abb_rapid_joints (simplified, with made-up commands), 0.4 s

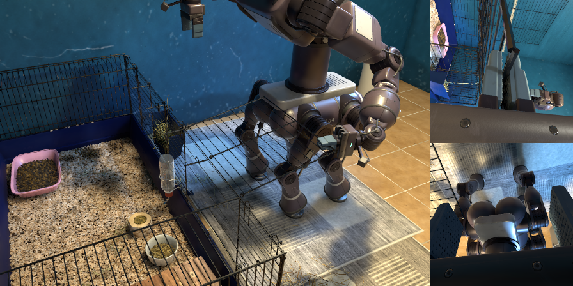R joints 127 66 -60 140 100 -98 104, 539 -96 882, 0 0 -100, 0 -100 0, 94. L joints -13 6 38 114 -34 55 -26, 322 465 637, 97 -25 -2, 2 0 100, 4. Torso joints 16. Camera 1097 1265 1316, -37 -76 -54, -90 43 1
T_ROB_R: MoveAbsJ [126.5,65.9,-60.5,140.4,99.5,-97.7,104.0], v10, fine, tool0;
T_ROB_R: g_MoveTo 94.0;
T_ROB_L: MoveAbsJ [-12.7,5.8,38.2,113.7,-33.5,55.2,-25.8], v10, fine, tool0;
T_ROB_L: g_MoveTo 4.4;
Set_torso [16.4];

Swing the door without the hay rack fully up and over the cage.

T_ROB_R: MoveAbsJ [126.5,65.9,-60.5,140.3,99.5,-97.7,103.9], v10, fine, tool0;
T_ROB_L: MoveAbsJ [-9.5,4.3,43.6,121.8,-22.6,56.7,-28.0], v300, fine, tool0;
T_ROB_L: g_MoveTo 0.0;
